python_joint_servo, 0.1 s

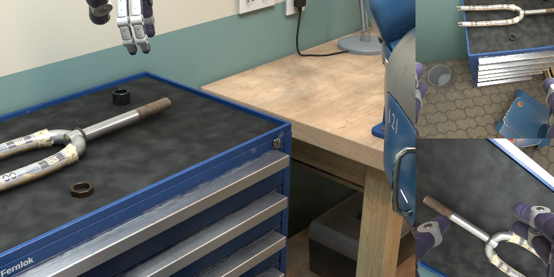R joints 157 15 77 -15 -86 -87, 533 -334 1175, -13 -1 -99, 11 99 -2, 70, tips 0 -48 146, 12 39 147, -12 39 147. L joints 172 15 79 24 -72 26, 571 195 1336, 36 -57 -74, -83 -56 4, 126, tips 0 75 145, 12 -74 147, -12 -74 147. Torso joints 709. Camera 400 716 1474, 2 -91 -42, -100 -2 -2
right.servo_j([2.735, 0.255, 1.339, -0.253, -1.504, -1.511])
right.gripper.move(0.070)
right.move_thumb(0.000, -0.048, 0.146)
right.move_index(0.012, 0.039, 0.147)
right.move_middle(-0.012, 0.039, 0.147)
left.servo_j([3.000, 0.256, 1.384, 0.418, -1.253, 0.458])
left.gripper.move(0.126)
left.move_thumb(0.000, 0.075, 0.145)
left.move_index(0.012, -0.074, 0.147)
left.move_middle(-0.012, -0.074, 0.147)
torso.move(0.709)

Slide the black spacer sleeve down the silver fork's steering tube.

right.servo_j([2.655, 0.161, 1.365, -0.162, -1.382, -1.415])
right.gripper.move(0.059)
right.move_thumb(0.000, -0.039, 0.146)
right.move_index(0.012, 0.035, 0.147)
right.move_middle(-0.012, 0.035, 0.147)
left.servo_j([3.000, 0.256, 1.384, 0.418, -1.254, 0.458])
